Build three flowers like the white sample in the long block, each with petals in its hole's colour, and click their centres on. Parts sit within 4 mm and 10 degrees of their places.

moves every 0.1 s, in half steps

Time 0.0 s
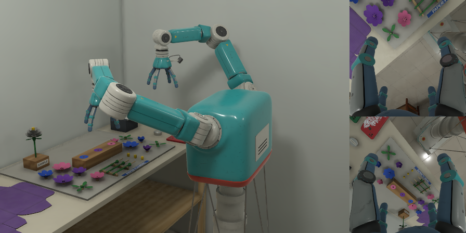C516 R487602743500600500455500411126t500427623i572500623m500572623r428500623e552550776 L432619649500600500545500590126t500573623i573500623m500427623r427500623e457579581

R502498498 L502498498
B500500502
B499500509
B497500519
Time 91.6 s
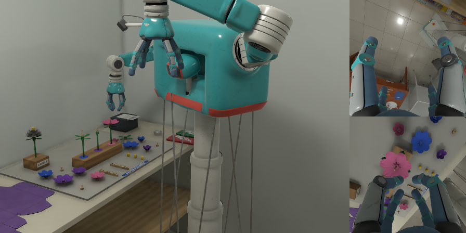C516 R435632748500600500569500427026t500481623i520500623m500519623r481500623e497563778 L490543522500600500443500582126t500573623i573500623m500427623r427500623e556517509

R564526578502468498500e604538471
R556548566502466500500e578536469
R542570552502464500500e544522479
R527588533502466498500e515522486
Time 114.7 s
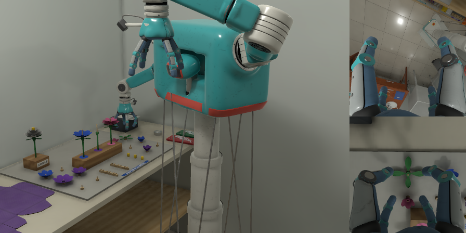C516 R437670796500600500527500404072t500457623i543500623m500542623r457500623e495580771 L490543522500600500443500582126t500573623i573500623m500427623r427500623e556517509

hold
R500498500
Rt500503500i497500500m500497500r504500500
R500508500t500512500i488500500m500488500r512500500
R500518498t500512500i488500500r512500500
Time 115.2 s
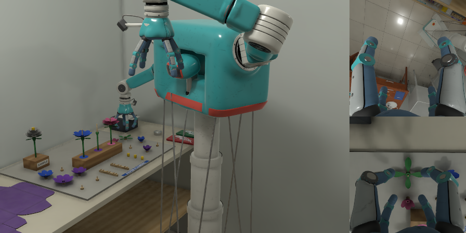C516 R437672796500600500527500404059t500464623i537500624m500537623r464500624e494581771 L490543522500600500443500582126t500573623i573500623m500427623r427500623e556517509

R498532498t500512500i488500500m500488500r513500500
R498544498t500513500i487500500m500488500r513500500
R500546498t500511500i488500500m500488500r511500500
R500540500t500504498i493500498m500494498r507500498
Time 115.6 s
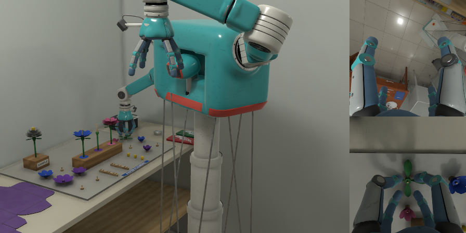C516 R437681795500600500527500404031t500479623i523500624m500523623r477500624e491586768 L490543522500600500443500582126t500573623i573500623m500427623r427500623e556517509

R502530500t500503500i497500500m500497500r503500500
R502520500t500503499i496500499m500497499r504500499
R500510500t500504499i495500498m500495499r505500498
Rt500500501i499500500m500499500r501500500
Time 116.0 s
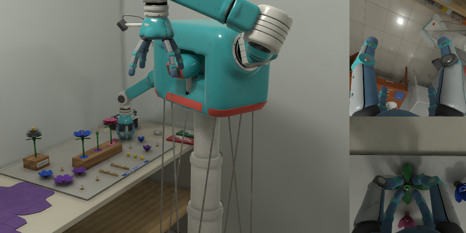C516 R437685795500600500527500404024t500482622i518500622m500519622r482500622e488589766 L490543522500600500443500582126t500573623i573500623m500427623r427500623e556517509

Rt500502500i496500499m500497499r504500499
Rt500499501i501500501m500501501r498500501
R502498500t500503500i499500501m500499501r501500501
Rt500504500i497500501m500497501r503500501
Rt500505500
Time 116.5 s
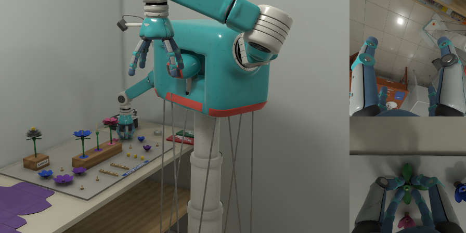C516 R437685795500600500527500404020t500484623i517500623m500518623r483500623e488589765 L490543522500600500443500582126t500573623i573500623m500427623r427500623e556517509

Rt500505500i495500500m500495500r505500500
Ri496500500m500495500r504500500
Rt500502499i496500498m500496498r504500498
R500496500t500503498i494500497m500495497r506500497
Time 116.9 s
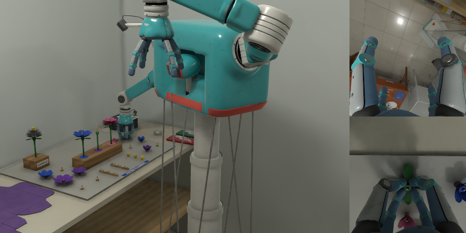C516 R437685795500600500527500404012t500488623i512500622m500513623r487500623e488589765 L490543522500600500443500582126t500573623i573500623m500427623r427500623e556517509

R500488500t500504499m500495498
R500476500i496500499m500497499
R500460500t500503499
R499446496
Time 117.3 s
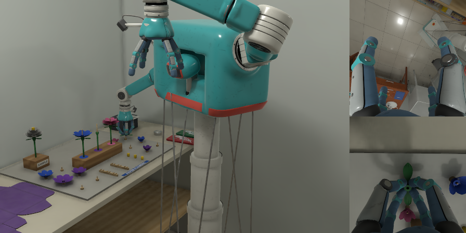C516 R436679795500600501527501404011t500489623i512500623m500513622r488500623e490586768 L490543522500600500443500582126t500573623i573500623m500427623r427500623e556517509

R495428483
R493412468
R491404458
R488404449e529456519
